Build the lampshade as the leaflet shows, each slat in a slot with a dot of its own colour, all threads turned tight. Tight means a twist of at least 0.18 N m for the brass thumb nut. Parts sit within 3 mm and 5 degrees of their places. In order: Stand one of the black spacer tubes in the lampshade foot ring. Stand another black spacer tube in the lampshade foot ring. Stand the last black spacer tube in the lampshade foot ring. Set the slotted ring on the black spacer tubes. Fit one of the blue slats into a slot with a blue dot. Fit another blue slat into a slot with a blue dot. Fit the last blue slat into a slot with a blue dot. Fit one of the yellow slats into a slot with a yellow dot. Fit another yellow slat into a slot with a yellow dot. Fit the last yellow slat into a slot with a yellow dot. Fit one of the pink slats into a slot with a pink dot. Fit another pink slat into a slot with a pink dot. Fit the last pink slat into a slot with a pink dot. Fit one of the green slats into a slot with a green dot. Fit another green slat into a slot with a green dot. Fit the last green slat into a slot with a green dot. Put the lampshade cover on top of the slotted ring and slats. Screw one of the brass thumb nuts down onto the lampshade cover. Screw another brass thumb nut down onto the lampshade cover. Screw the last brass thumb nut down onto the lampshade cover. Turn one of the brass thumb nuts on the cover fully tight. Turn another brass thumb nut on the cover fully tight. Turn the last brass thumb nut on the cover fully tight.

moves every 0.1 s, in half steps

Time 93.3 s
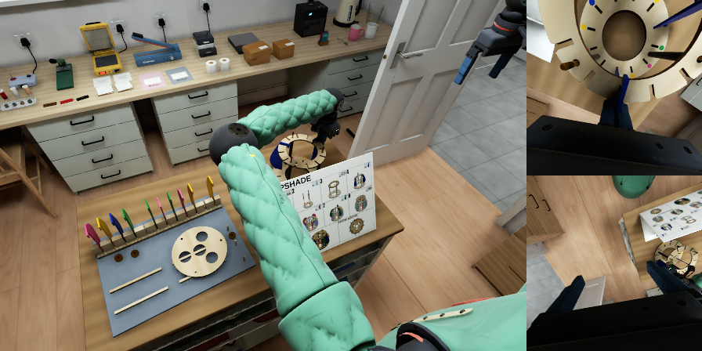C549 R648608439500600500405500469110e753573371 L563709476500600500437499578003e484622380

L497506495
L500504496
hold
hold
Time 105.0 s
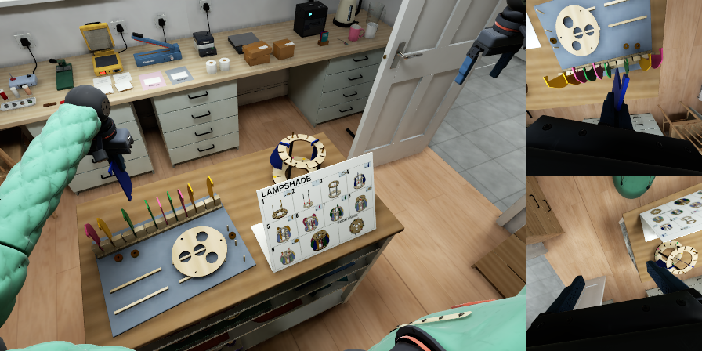C549 R648607438500600500405500469110e754574371 L408656393500600503400500500003e406608264

L619498533504572498500e506490550
L617498534504572498500e507490558
L617498534504570498500e508490560
L616500532503570497500e510490564
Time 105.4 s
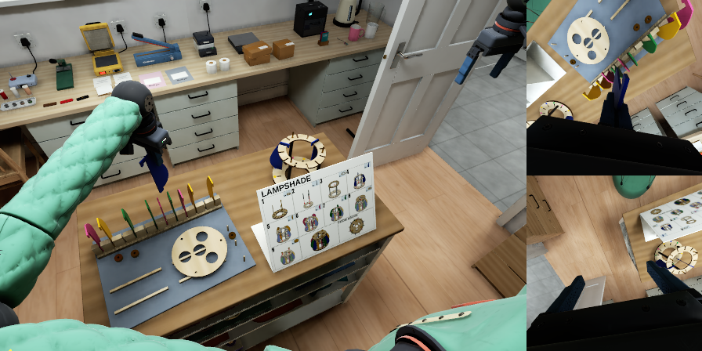C549 R648607438500600500405500469110e754574371 L431657401503600505413500549003e407606273

L619500533503572497500e512488569
L619498533503572497500e516488577
L616498532503570497500e518494582
L618498531502570495500e522492585
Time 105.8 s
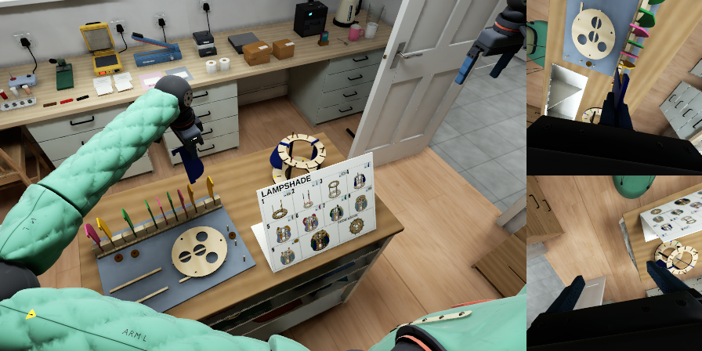C549 R648607438500600500405500469110e754574371 L456657408507600504448500585003e410604286

L616500532502570495500e525492588
L616498532502570495500e529492592
L618498531502572495500
L615498529500570496500
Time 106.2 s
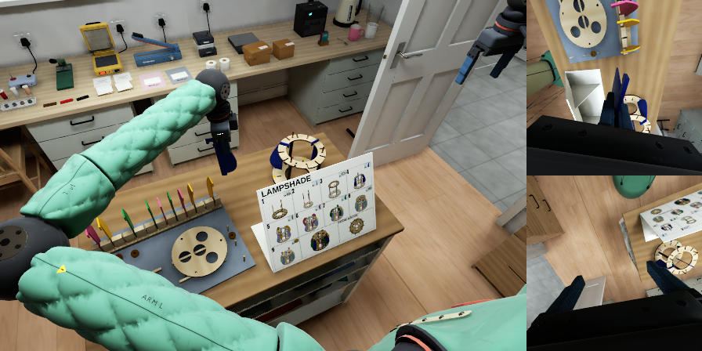C549 R648607438500600500405500469110e754574371 L479658415512599500496501600003e415602302

L615500529500570496500e543500603
L613500529500570496500e547500602
L613498529500570496500e555498605
L613498529498570496500e560504607
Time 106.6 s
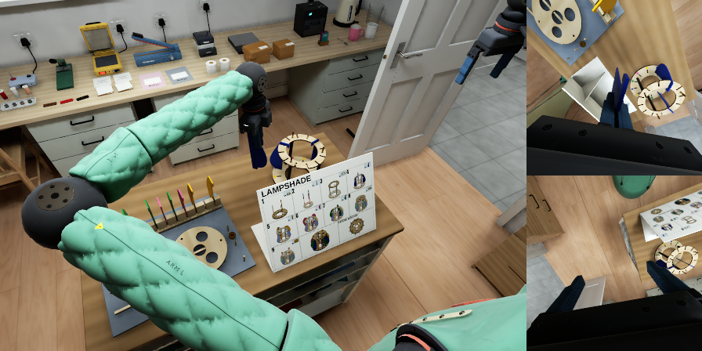C549 R649607438500600500405500469110e754574371 L503658422513599493545501589003e424601321

L612500528498570496500e567506608
L610500528498570496500e570510604
L610500528498570496500e576512603
L606500528498570496500e582512601
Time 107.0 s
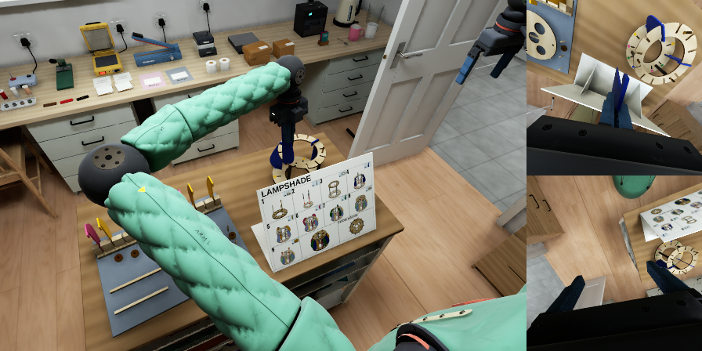C549 R649607438500600500405500469110e754574371 L527658428509599485583501556003e437601341

L600506526498566496500e583516594
L587524517497556497500e574522580
L567552507497542499500e557536562
L537578494500524500500e530546537
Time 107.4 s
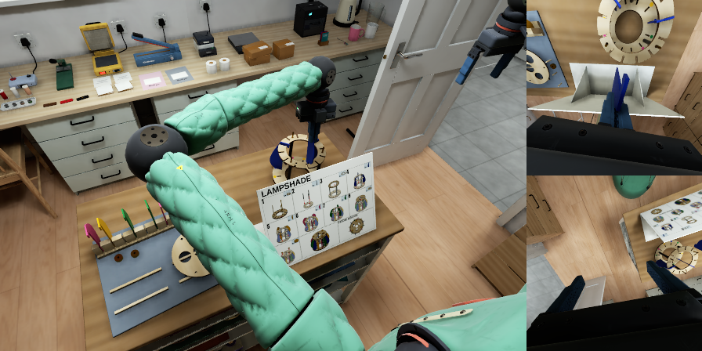C549 R649608438500600500405500469110e754574371 L545664433504598480598500519003e450605356

L513588485e511552519
L502596479e502554510
L501598478e502554508
L503598479e504556509
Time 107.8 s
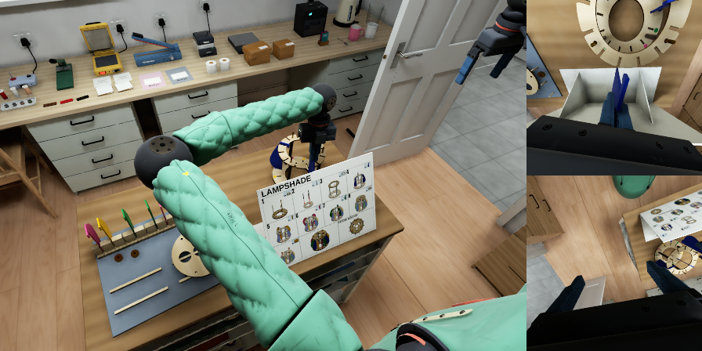C549 R648607438500600500405500469110e754574371 L547684429503598480599500515003e450614357

L502590481e503554507
L501576484e506546508
L501556488
L500540491
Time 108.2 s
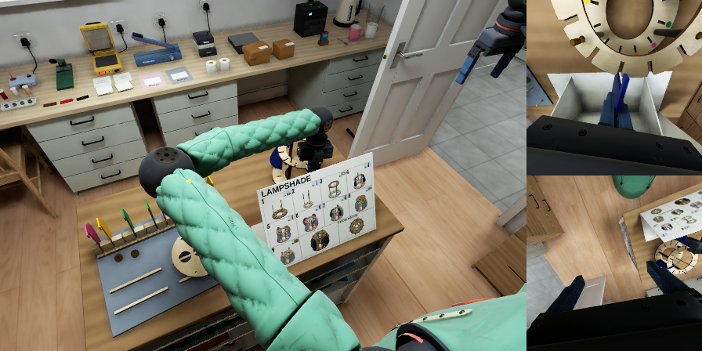C549 R649607439500600500405500469110e754574371 L548701427503598480599500516003e450622358

L499526494
L498512496
L498502496
hold
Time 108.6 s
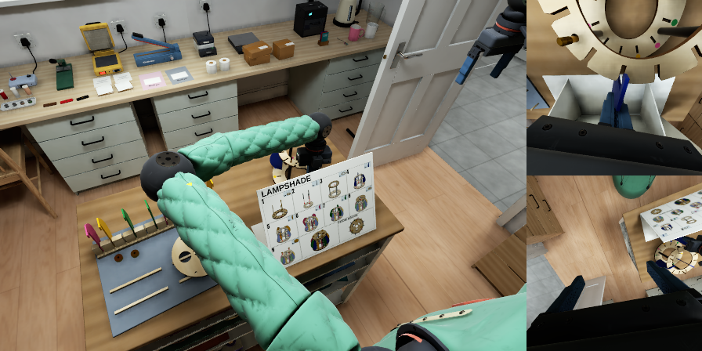C549 R649607438500600500405500469110e754574371 L548705426503598481599500516003e450625358

hold
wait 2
L496498495
hold
L496498495
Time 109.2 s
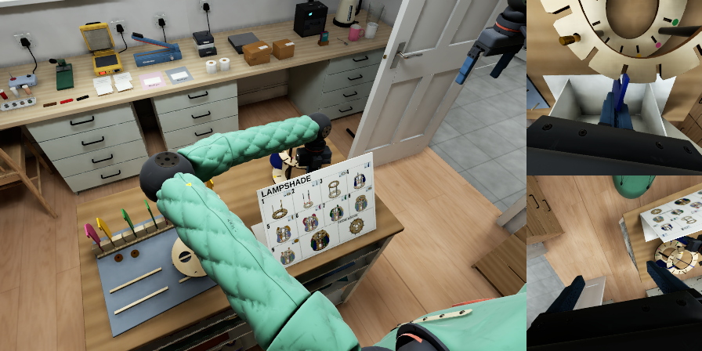C549 R649607438500600500405500469110e754574371 L547705426503598481599500516003e450625357

hold
hold
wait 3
L498498501
L498498505502500499500
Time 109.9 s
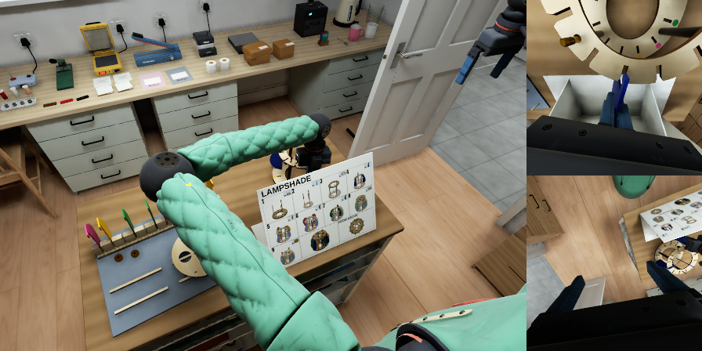C549 R649607438500600500405500469110e754574371 L547705427503598481599500516003e450625357

L497502512509500500500
L497506517516500501500
L496508520519500502500
L496506520521500503500
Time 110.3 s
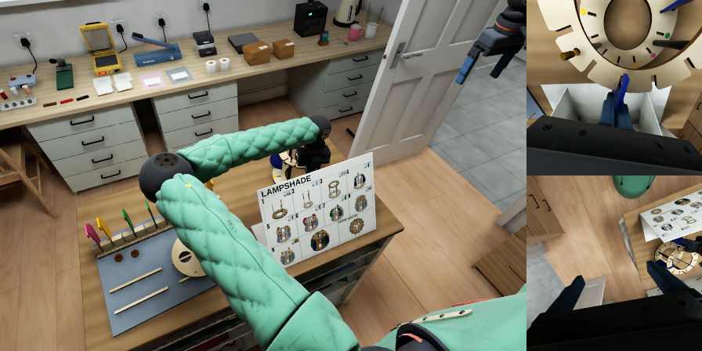C549 R649607438500600500405500469110e754574371 L547707431502600491599500515003e449625357

L495506518519500502500e504500505
L495504513516500501500
hold
L500500500
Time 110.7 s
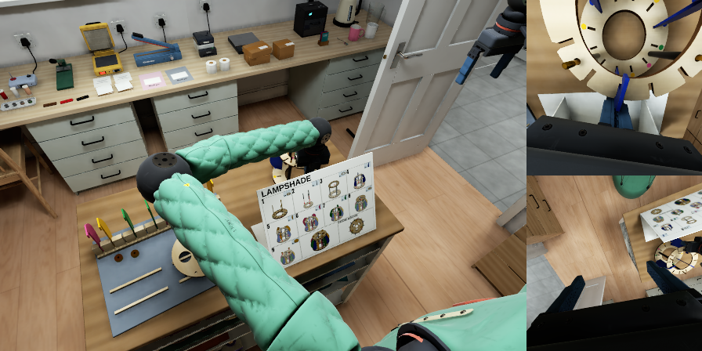C549 R649608438500600500405500469110e754574371 L546708433501600500599499515003e448624356

hold
hold
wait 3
L497500497501500502500
L497502499
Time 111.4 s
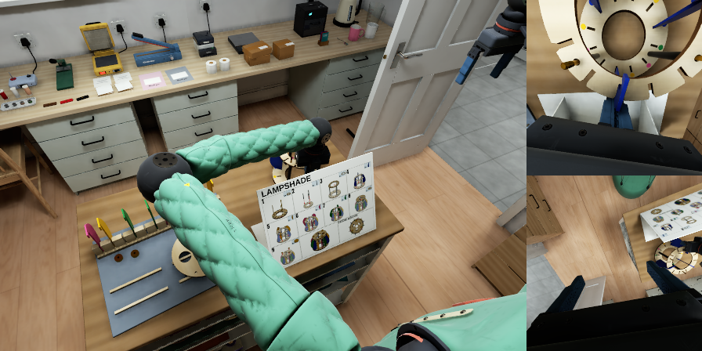C549 R649607438500600500405500469110e754574371 L546708433500600500599500515003e449624356

L497504499501500502500
L497504499
L497504499
L499504498
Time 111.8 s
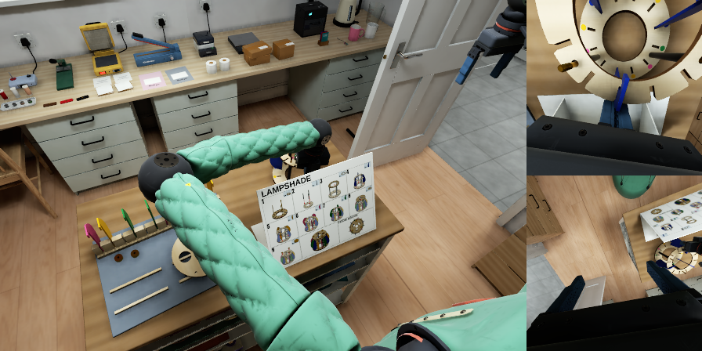C549 R649607438500600500405500469110e754574371 L546709434500600500599500515003e449625357

L498502496
hold
hold
L498496496501500502500
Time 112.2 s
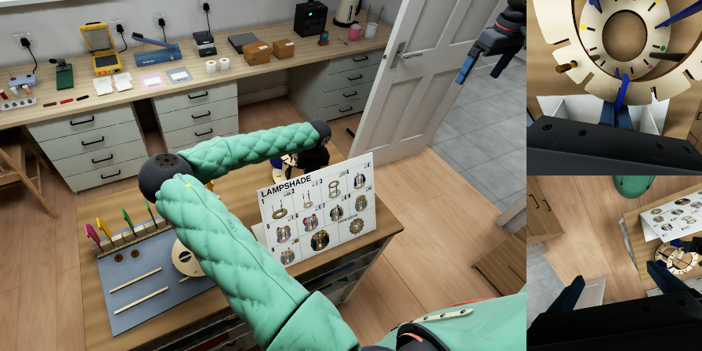C549 R649607438500600500405500469110e754574371 L546710434500600500599500515003e449625357

hold
hold
L499500498
L499504498
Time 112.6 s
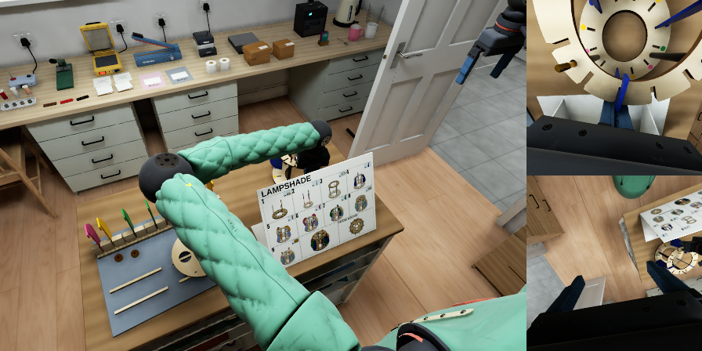C549 R649607438500600500405500469110e754574371 L546710434499600500599501515003e449625357

L498506496
L497506497
hold
hold
hold
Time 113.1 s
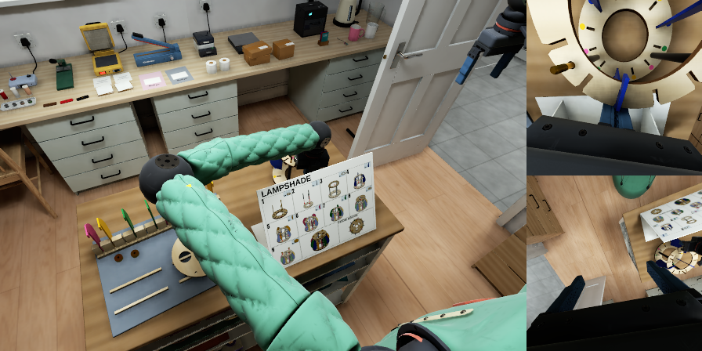C549 R649607438500600500405500469110e754574371 L546712434499600500599500515003e449626357

L499498498500500500515
hold
hold
hold
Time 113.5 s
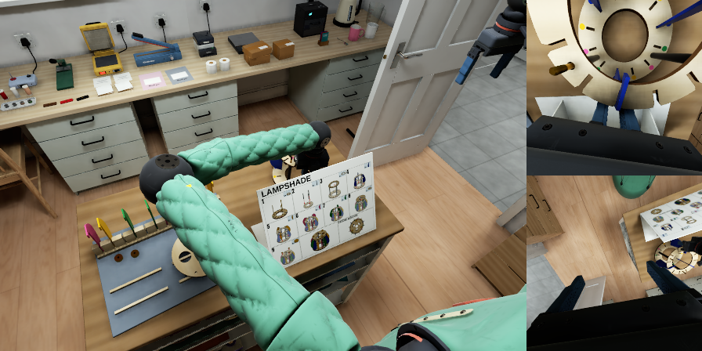C549 R649607438500600500405500469110e754574371 L546712434499600500599501515018e449626357

hold
hold
L498476496
L498452496
L498420496e503462501
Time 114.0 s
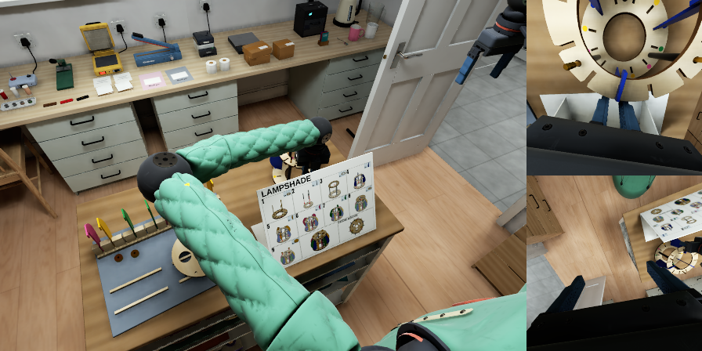C549 R649607438500600500405500469110e754574371 L546706434499600500599500515018e449624356

L496402495e502450499
L476390496500498500500
L450398492500496500500
L413434487500490500500
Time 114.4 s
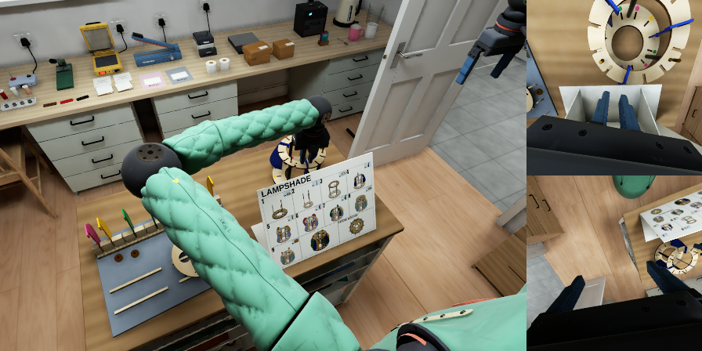C549 R649607438500600500405500469110e754574371 L539686433499600501598501517018e445614352

L385466485500488500503e446490441
L372490486500486500500e444500436
L372496486500486500500e449504438
L374498485500486500500e451514437
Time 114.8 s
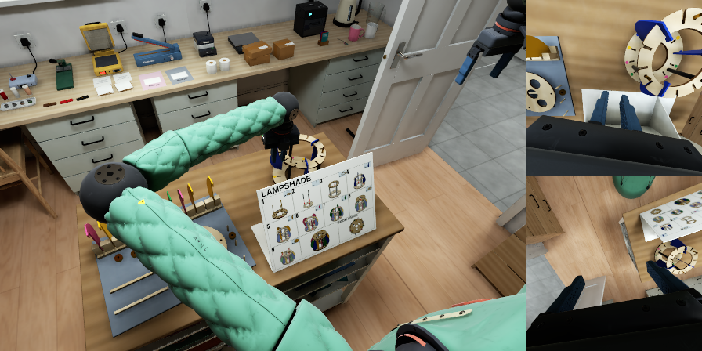C549 R648607438500600500405500469110e754574371 L514684430500600501596500527021e432612337

L374496485500486500500e455510437
L373498484500484500500e457512436
L373498482500486500500e463510440
L373496484500486500500e467512443
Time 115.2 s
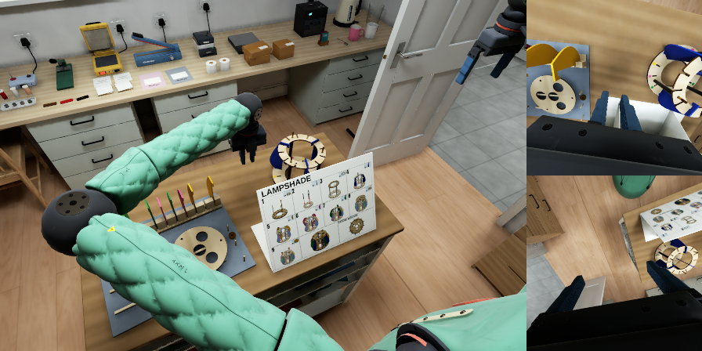C549 R649607438500600500405500469110e754574371 L488683428500600501593500537021e422613322

L372500484500486500503e475510450
L372500486500484500500e476512452
L376506485500486500500e479512455
L404518487500490500500
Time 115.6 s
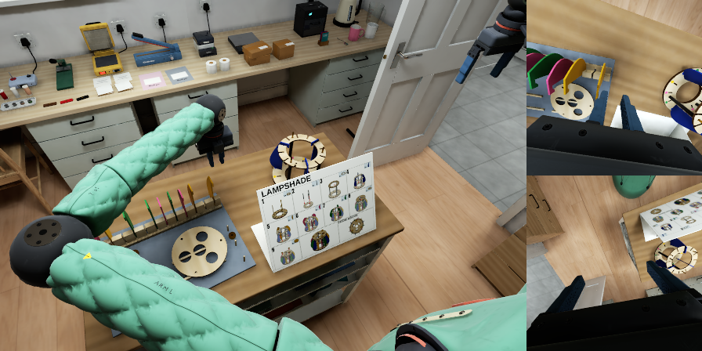C549 R648607438500600500405500469110e754574371 L463685425500600501589499546024e416614309

L431536490501492502500
L467532495501496502500
L489524496
L498514496
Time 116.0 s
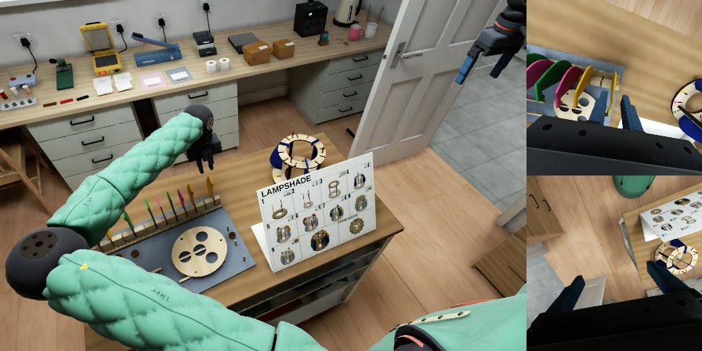C549 R648607438500600500405500469110e754574371 L456691424500600501588500548024e414618305

hold
hold
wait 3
L502498499
hold
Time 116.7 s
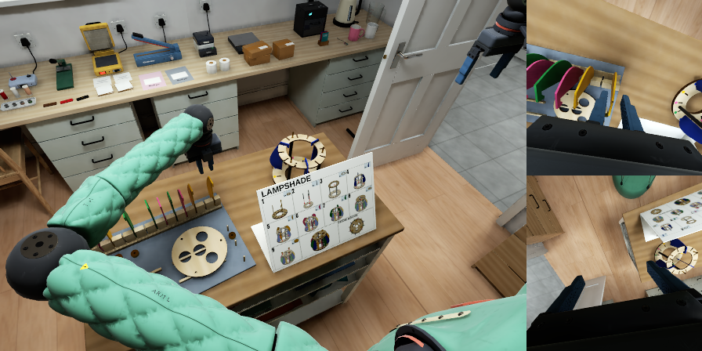C549 R648607438500600500405500469110e754574371 L456692424500600501588500548024e414618305

hold
hold
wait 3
L499512498
L499528498500500500496
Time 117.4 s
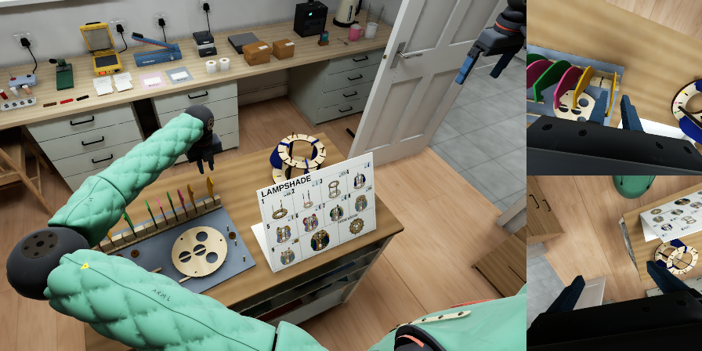C549 R649607438500600500405500469110e754574371 L456692424500600501588500548024e414619305

L499544498
L499550498500500500491e507518521
L499554498
L499552498
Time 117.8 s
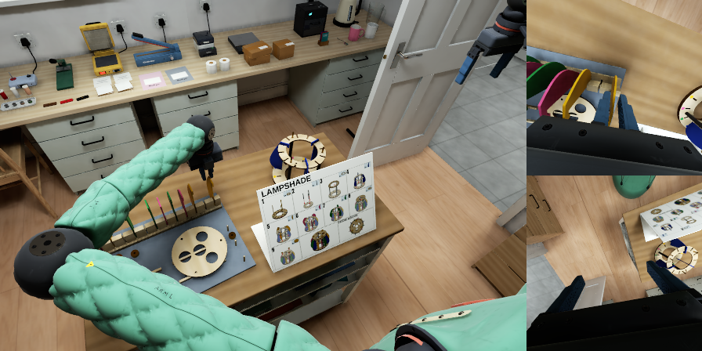C549 R648607438500600500405500469110e754574371 L456702425500600500588500548015e414622307

L500544496
L499526498
hold
L501502497500500500497
